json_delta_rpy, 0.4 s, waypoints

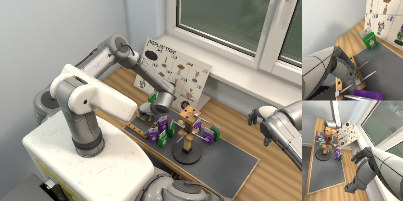R 568 -244 353, 0 0 -100, 64 77 0, 82, tips 11 2 134, 26 99 135, 7 100 135, -11 43 71. L 567 280 48, 1 0 -100, 0 -100 0, 3, tips 16 -36 135, 17 -63 136, 7 -47 81, -11 -44 71. Base. Camera -141 -380 1192, 51 47 -72, 63 -77 -5

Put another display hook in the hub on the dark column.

{"right": {"position": {"x": 0.2, "y": 0.1, "z": -0.1}, "thumb": {"thumb_x": 0.2, "thumb_y": -0.6, "thumb_z": 0.0}, "index": {"index_x": 0.0, "index_y": -0.1, "index_z": -0.1}, "middle": {"middle_x": 0.0, "middle_y": 0.1, "middle_z": 0.0}, "ring": {"ring_x": 0.0, "ring_y": -0.1, "ring_z": 0.0}}, "left": {"position": {"x": 0.2, "y": 0.5, "z": 5.1}, "grip": 0.00, "thumb": {"thumb_x": 1.1, "thumb_y": -14.6, "thumb_z": -4.9}, "index": {"index_x": 1.8, "index_y": 13.4, "index_z": -5.3}, "middle": {"middle_x": 0.0, "middle_y": 0.0, "middle_z": -4.0}, "ring": {"ring_x": 0.0, "ring_y": 0.0, "ring_z": -3.0}}, "base": {"forward": 0.1, "left": 0.0, "turn_left": 0.0}}
